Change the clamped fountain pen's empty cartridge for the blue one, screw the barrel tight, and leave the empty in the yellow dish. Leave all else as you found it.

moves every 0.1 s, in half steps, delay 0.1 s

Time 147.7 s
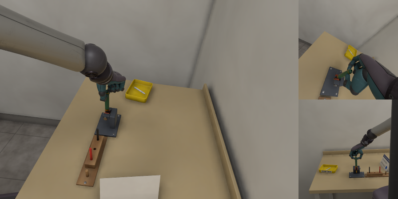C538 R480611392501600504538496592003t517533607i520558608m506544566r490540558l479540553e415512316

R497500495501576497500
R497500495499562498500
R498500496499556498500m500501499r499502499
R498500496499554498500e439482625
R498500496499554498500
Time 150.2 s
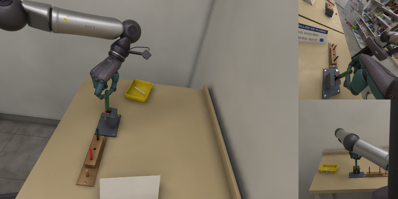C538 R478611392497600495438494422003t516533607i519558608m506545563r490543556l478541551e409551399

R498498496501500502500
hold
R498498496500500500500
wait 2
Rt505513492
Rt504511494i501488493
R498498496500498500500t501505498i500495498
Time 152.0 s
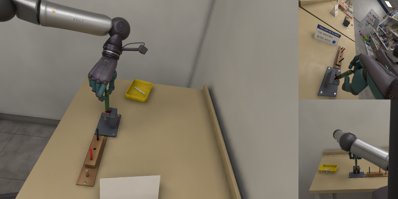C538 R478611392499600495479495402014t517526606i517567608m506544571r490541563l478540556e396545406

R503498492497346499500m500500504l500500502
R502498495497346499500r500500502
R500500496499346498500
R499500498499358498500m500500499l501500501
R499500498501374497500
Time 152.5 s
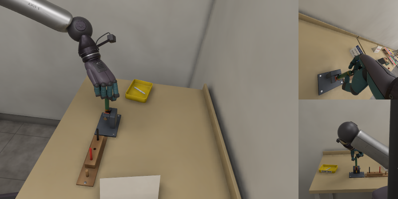C538 R479611391503600496577495437013t517527606i517567608m506543576r490541566l478540559e374523402

R498498501501388497500r500499500
R499494503501406497500l500499501e571414347
R501492502503424496500
R501492502503438496500
R500494500502444499500e565472366
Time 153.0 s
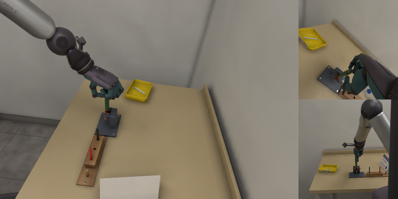C538 R479612391505600500599495510013t517527606i517567608m506543575r490540566l478539560e385502373

R500492500502446499500
R499494498502446499500
R502492499502444499500e566508359
R502494499502442499500e564520364
R502494499503440501500e558528374
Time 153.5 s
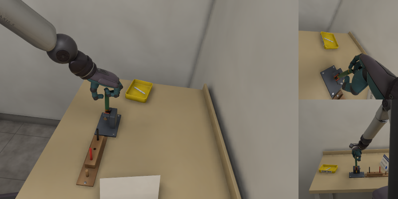C538 R479612391505600501588495548013t517527606i517567608m506543575r490540566l478539560e399499346

R500494500503440501500
R499496503503434501500
R499498503503410501500
R499498503503382501500e588602388
R501496502503360501500
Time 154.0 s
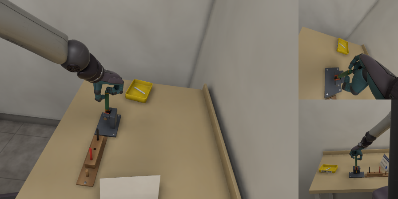C538 R479611392503600503556496583013t517527606i517567608m506543574r490540566l478539560e411507322

R499496503504350500500
R496498502503348501500
R493500499501348502500
R493502499500346500500
R491502500498346501500
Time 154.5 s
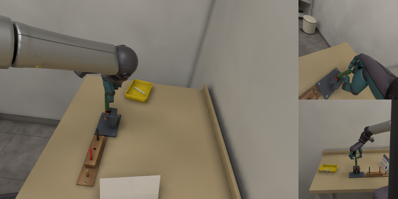C538 R480611393498600505456494590013t517527606i517567608m506543574r490540566l478539560e431532315

R492502502498346501500
R489500501496354502500
R489500501496396502500
R491498500496442502500m500501501
hold
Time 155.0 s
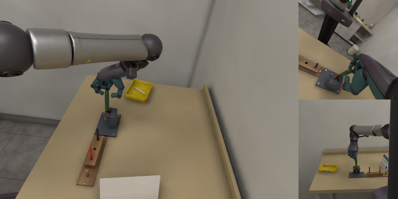C538 R479611393494600502400494508013t517527606i517567608m506543573r490540566l478539560e440548341

Rm500501501
Rm500501501
hold
R496500497500502500500t500505500i500495500m500500501
R496500497500504500500
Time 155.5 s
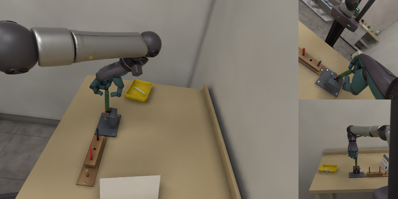C538 R478611393494600500400494498013t517527606i517567608m506544574r490540566l478539560e440549345

Ri500495500
Ri501495500
R499500498499506498500t500499500i501495500
R499498498500512500500t500496500i501495500
R499498498500524500500t500499500i500499499
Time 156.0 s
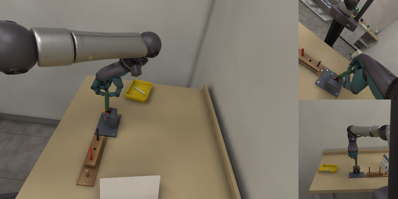C538 R478611393494600500400494501005t517531606i518560608m506544574r490540566l478539560e440549344

R499498498500534500500t501508497i501493495m500500498r500501498l501501498
R501498497500542500500t502517492i503486490m500500497r500500497
R499498498502546499500t503521489i504481487m500500497r500500497l501501497
R499498498502548499500i504482488m500500497r500500497
R499498498502550499500t502520489i504480487m500500497r500500497l501500498
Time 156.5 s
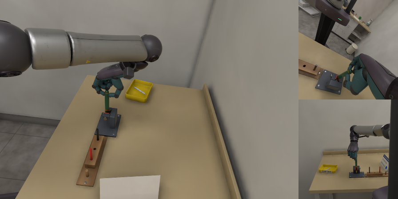C538 R478611393494600501403494524003t518533606i518558607m506544572r490540564l479540558e440547338

R501498497500566500500m500500497r500500497l500500498
R501500497500594500500m500500497r500500497l500500498
R501500497500606500500m500500497l500500498
R500500496502592499500i504480486m500500497r500501497l500501498
R501500497503570501500
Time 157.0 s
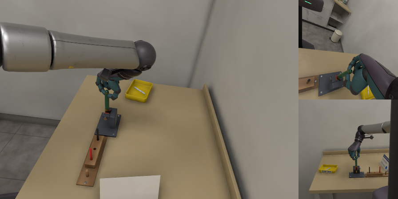C538 R479611393496600503429495570003t517533606i519558608m506544567r490540560l479540554e436538323

R501500497502556499500m500500497r500501498l500501498
R501500497502550499500
R501500497500548500500
R501500497500564500500m500501499r500501499l500501499
R501500497500594500500
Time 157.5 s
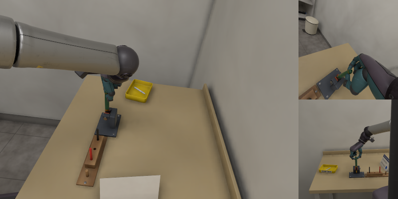C538 R479611393498600505467494594003t518533606i518558608m506544564r490541557l478541552e429529314

R500500496499622498500
R500500496499638498500r499501499
R499500494501630497500
R499500494501606497500
R499502494501584497500
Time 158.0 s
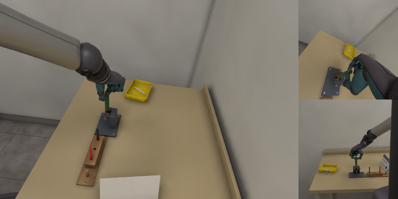C538 R479611392502600504546496589003t518533606i518558608m506545563r490542556l478542551e413510318

R500502496501572497500
R500502496499566498500
R500502496499562498500e440474631
R498502496499556498500
R498502496500554500500
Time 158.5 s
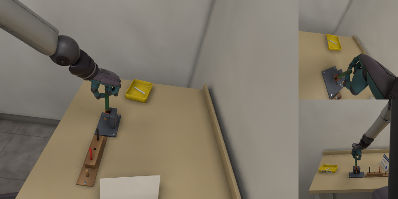C538 R479611392504600503585495552003t518533606i518558608m506545563r490542556l478542551e400499343

R498502496500552500500
R500502496500552500500
R498502496497558499500e429536644
R498502496497568499500
R497502495496576500500e424570651
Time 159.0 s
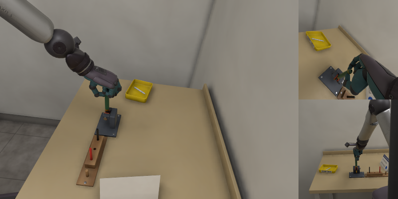C538 R479611391505600502599495515003t518533606i518558608m506545563r490542556l478542551e387501369

R497500495497586499500
R497500495497604499500
R498500496497624499500
R496500497496638500500
R497500499496644500500
